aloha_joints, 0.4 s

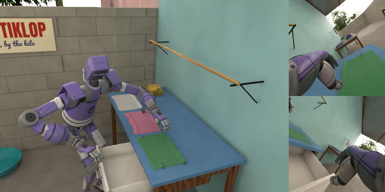R joints 78 92 -101 136 -48 -53 122, 418 -307 860, 59 2 -81, 81 2 59, 47, tips 15 16 124, 21 78 125, 4 78 125, -13 78 121. L joints 74 55 -52 110 32 -43 39, 610 174 922, 41 -14 -90, -84 31 -44, 50, tips 15 -15 124, 21 -80 125, 4 -79 125, -13 -80 122. Torso joints 391. Base. Camera 1253 -1008 1804, -52 75 -42, 82 58 3
[1.298, 0.955, -0.899, 1.925, 0.565, -0.745, 0.676, 0.52, 0.015, -0.015, 0.124, 0.021, -0.080, 0.125, 0.004, -0.079, 0.125, -0.013, -0.080, 0.122, 1.355, 1.610, -1.769, 2.372, -0.836, -0.920, 2.131, 0.49, 0.015, 0.016, 0.124, 0.021, 0.078, 0.125, 0.004, 0.078, 0.125, -0.013, 0.078, 0.121, 0.391, 0.000, 0.000, 0.000]

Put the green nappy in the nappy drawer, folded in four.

[1.491, 0.906, -1.036, 1.715, 0.918, -0.731, 0.368, 0.55, 0.015, -0.013, 0.124, 0.021, -0.080, 0.125, 0.004, -0.081, 0.125, -0.013, -0.081, 0.122, 1.496, 1.438, -1.611, 2.456, -0.184, -1.131, 1.731, 0.53, 0.015, 0.014, 0.124, 0.021, 0.080, 0.125, 0.004, 0.080, 0.125, -0.013, 0.081, 0.121, 0.392, 0.000, 0.000, 0.000]
